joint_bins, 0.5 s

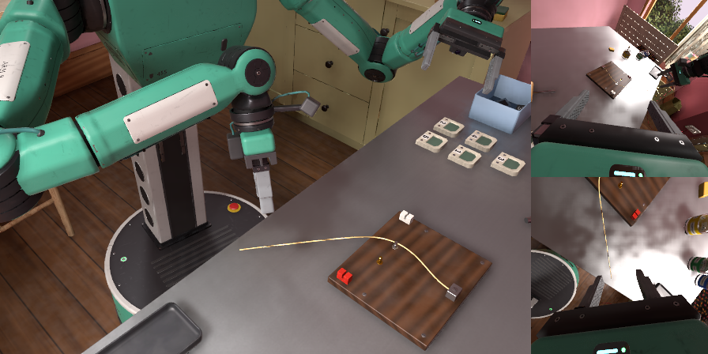R joints 78 31 -79 119 -117 102 20, 530 -90 120, 33 -7 -94, 83 -45 33, 60. L joints 23 41 12 114 -89 86 -12, 559 323 230, 46 -76 -45, -74 -61 27, 110. Torso joints 589. Camera 1020 -433 667, -63 44 -64, 58 82 0

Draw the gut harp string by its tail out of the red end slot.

done
